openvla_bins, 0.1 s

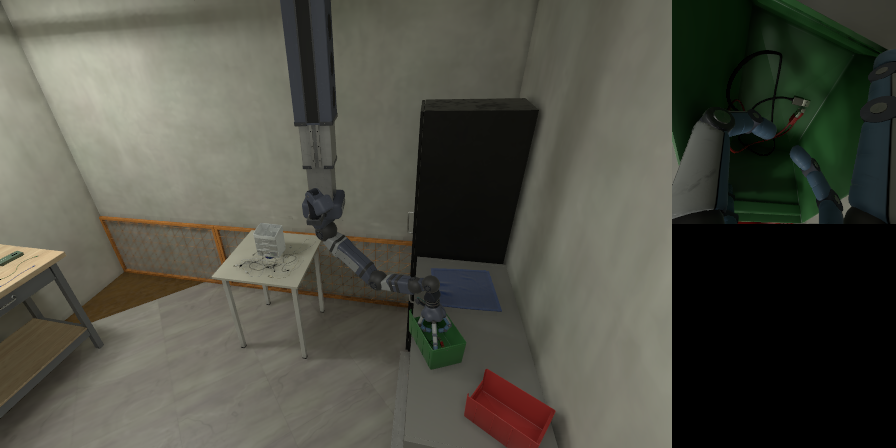R 433 471 1490, 18 90 40, 96 -7 -28, 28, tips 0 -22 132, 112 0 131, 0 22 132, -112 0 131. Base. Camera 2142, -6 -86 -50

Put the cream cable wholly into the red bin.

127 124 124 123 131 124 39 128 130 127 127 128 129 128 126 126 130 128 130 128 128 128
